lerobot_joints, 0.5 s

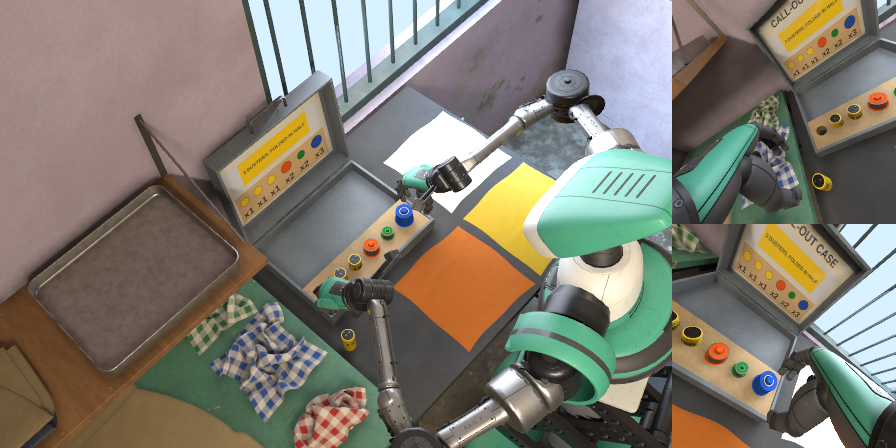R joints 90 52 -89 120 -135 85 -93, 509 -154 147, 0 -1 -100, 96 -28 0, 52, tips 15 13 124, 24 80 125, 6 80 125, -10 40 66, -21 39 59. L joints 88 65 -77 120 58 -71 53, 520 198 200, 0 0 -100, -100 10 0, 56, tips 15 -12 125, 24 -82 126, 6 -82 125, -10 -40 66, -21 -39 60. Torso joints 218. Base. Camera 13 838 1751, 33 -44 -83, -87 -48 -10
{"right_j1.pos": 89.5, "right_j2.pos": 51.5, "right_j3.pos": -89.1, "right_j4.pos": 119.8, "right_j5.pos": -135.5, "right_j6.pos": 84.9, "right_j7.pos": -92.7, "right_grip.pos": 54, "right_thumb_x.pos": 14.7, "right_thumb_y.pos": 13.1, "right_thumb_z.pos": 124.1, "right_index_x.pos": 24.3, "right_index_y.pos": 79.7, "right_index_z.pos": 124.9, "right_middle_x.pos": 6.1, "right_middle_y.pos": 80.3, "right_middle_z.pos": 124.6, "right_ring_x.pos": -9.8, "right_ring_y.pos": 40.1, "right_ring_z.pos": 65.9, "right_little_x.pos": -21.3, "right_little_y.pos": 39.0, "right_little_z.pos": 59.3, "left_j1.pos": 87.6, "left_j2.pos": 64.8, "left_j3.pos": -77.4, "left_j4.pos": 120.1, "left_j5.pos": 58.1, "left_j6.pos": -70.6, "left_j7.pos": 53.1, "left_grip.pos": 58, "left_thumb_x.pos": 15.2, "left_thumb_y.pos": -11.7, "left_thumb_z.pos": 124.5, "left_index_x.pos": 23.7, "left_index_y.pos": -82.2, "left_index_z.pos": 125.5, "left_middle_x.pos": 6.2, "left_middle_y.pos": -82.4, "left_middle_z.pos": 125.4, "left_ring_x.pos": -9.8, "left_ring_y.pos": -39.7, "left_ring_z.pos": 65.9, "left_little_x.pos": -21.4, "left_little_y.pos": -39.4, "left_little_z.pos": 59.6, "t1.pos": 218.4, "forward.pos": 0.0, "left.pos": 0.0, "turn_left.pos": 0.0}

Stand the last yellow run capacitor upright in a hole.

{"right_j1.pos": 89.6, "right_j2.pos": 64.0, "right_j3.pos": -88.4, "right_j4.pos": 129.4, "right_j5.pos": -134.0, "right_j6.pos": 83.3, "right_j7.pos": -95.1, "right_grip.pos": 54, "right_thumb_x.pos": 14.8, "right_thumb_y.pos": 13.2, "right_thumb_z.pos": 124.1, "right_index_x.pos": 24.3, "right_index_y.pos": 79.9, "right_index_z.pos": 124.9, "right_middle_x.pos": 6.1, "right_middle_y.pos": 79.5, "right_middle_z.pos": 124.6, "right_ring_x.pos": -9.8, "right_ring_y.pos": 40.6, "right_ring_z.pos": 65.8, "right_little_x.pos": -21.0, "right_little_y.pos": 38.7, "right_little_z.pos": 58.5, "left_j1.pos": 81.3, "left_j2.pos": 66.1, "left_j3.pos": -82.7, "left_j4.pos": 118.1, "left_j5.pos": 50.4, "left_j6.pos": -60.8, "left_j7.pos": 53.7, "left_grip.pos": 58, "left_thumb_x.pos": 15.4, "left_thumb_y.pos": -11.7, "left_thumb_z.pos": 124.5, "left_index_x.pos": 23.7, "left_index_y.pos": -82.4, "left_index_z.pos": 125.6, "left_middle_x.pos": 7.0, "left_middle_y.pos": -82.6, "left_middle_z.pos": 125.3, "left_ring_x.pos": -9.8, "left_ring_y.pos": -39.8, "left_ring_z.pos": 65.8, "left_little_x.pos": -21.2, "left_little_y.pos": -39.5, "left_little_z.pos": 59.5, "t1.pos": 219.3, "forward.pos": 0.2, "left.pos": -0.2, "turn_left.pos": 0.0}
